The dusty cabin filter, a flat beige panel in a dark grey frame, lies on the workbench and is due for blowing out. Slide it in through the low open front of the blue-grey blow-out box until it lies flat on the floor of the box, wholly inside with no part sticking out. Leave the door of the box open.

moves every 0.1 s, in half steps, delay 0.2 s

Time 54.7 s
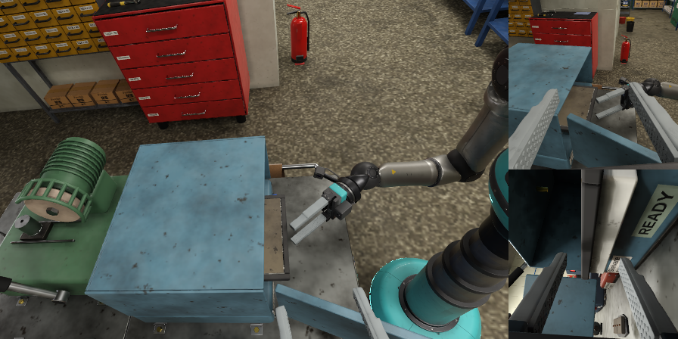C551 R504651322420501440501600500060e617662367 L508593272485523596598493517080e573617217

R463472496
R451488500500504500500
R444496500500506500500
R443498498501506502500
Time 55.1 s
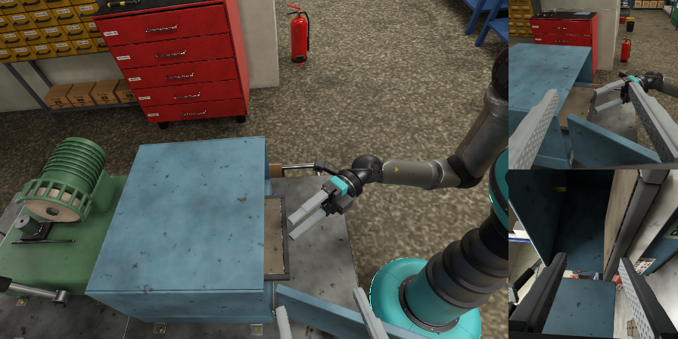C551 R500641320420500440501600500060e612662363 L508593272485523596598493517080e573617217

R442500501501506502500
R443500503500506500500
R445500502500506500500
R450500501502506499500
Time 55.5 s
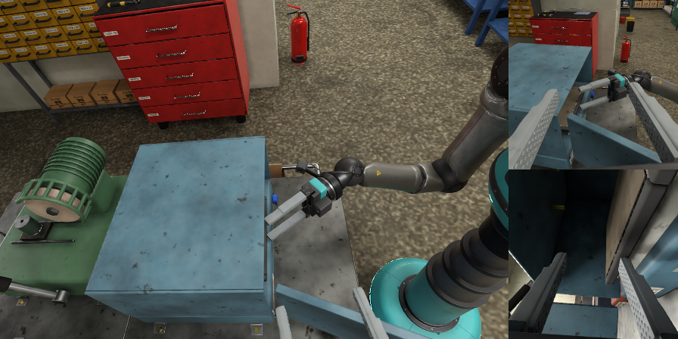C551 R488641320418500443500600500060e602661360 L508593272485523596598493517080e573617217

R457500501
R476500500500502500500
hold
R500500500
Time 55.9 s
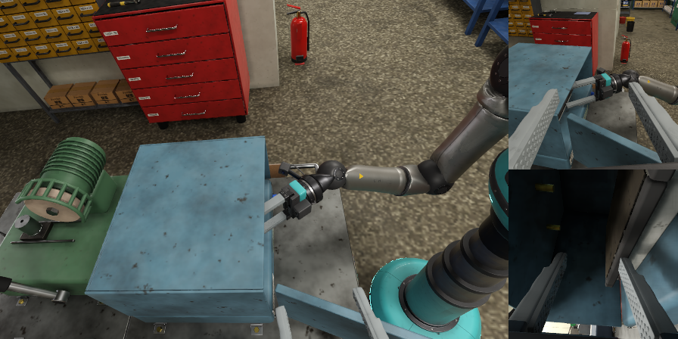C551 R477641321416501446500600500060e592658358 L508593272485523596598493517080e573617217

hold
R504500502500502500520
R526498506
R551496513499500498500
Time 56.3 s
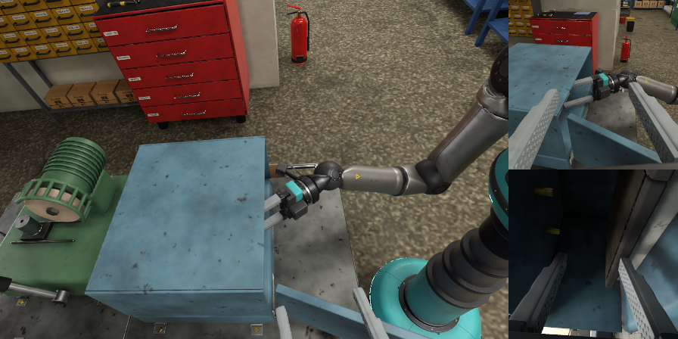C551 R476641321415500447500600500060e592658358 L508593272485523596598493517080e573617217

R574494522499500498500
R588494524
R592494524
R589492523500500500500
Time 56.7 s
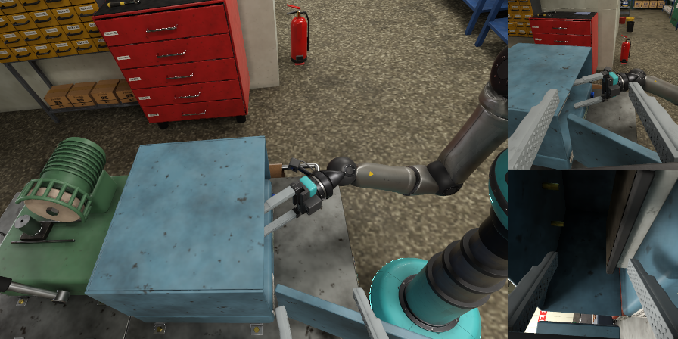C551 R486640323415501447501600500080e601661357 L508593272485523596598493517080e573617217

R574494519e573500517
R554496514497500500500e553498517
R527498508e530498511
R508498501500500500500e509498506
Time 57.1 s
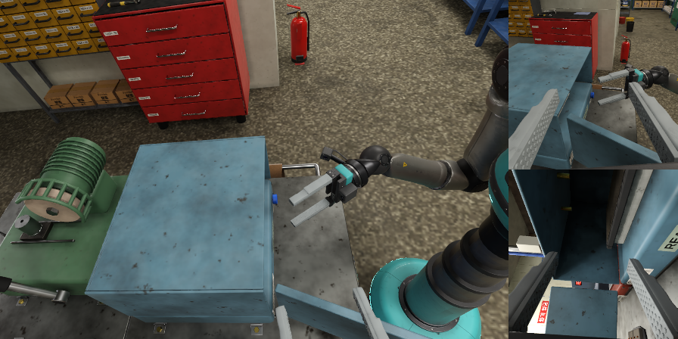C551 R505639328415501448501600500080e619662360 L508593272485523596598493517080e573617217

Re501500502
hold
hold
hold
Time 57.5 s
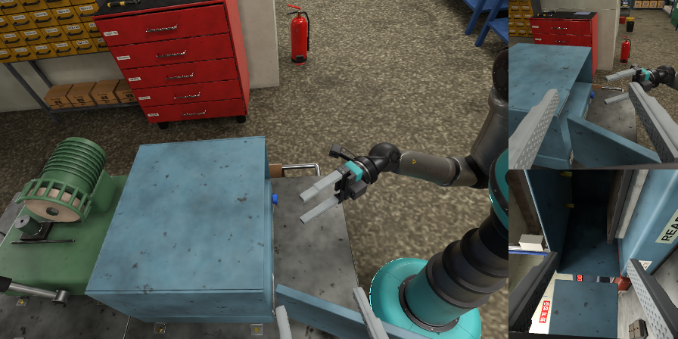C551 R508638329415501448502600500080e623661361 L508593272485523596598493517080e573617217

hold
hold
hold
hold
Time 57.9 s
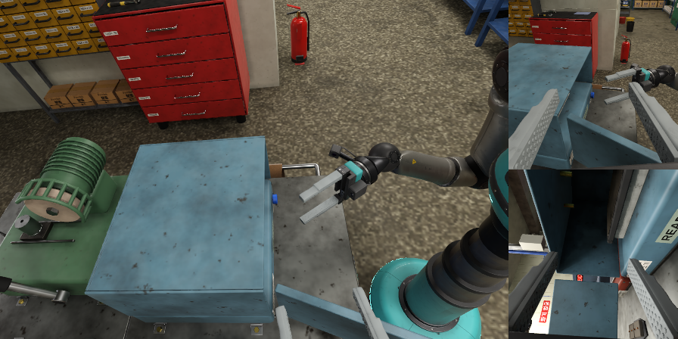C551 R508638329415501448502600500080e623661361 L508593272485523596598493517080e573617217

hold
hold
hold
hold
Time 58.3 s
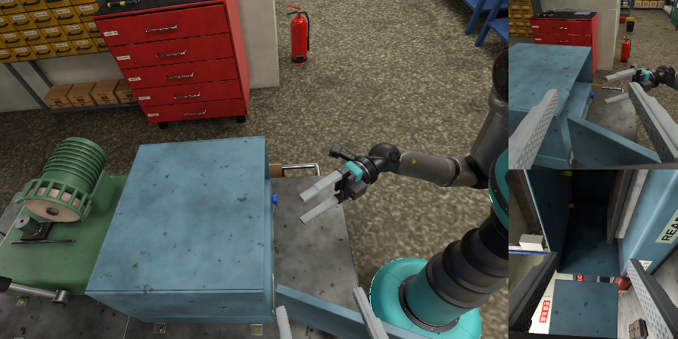C551 R508638329415501448502600500080e623661361 L508593272485523596598493517080e573617217

done
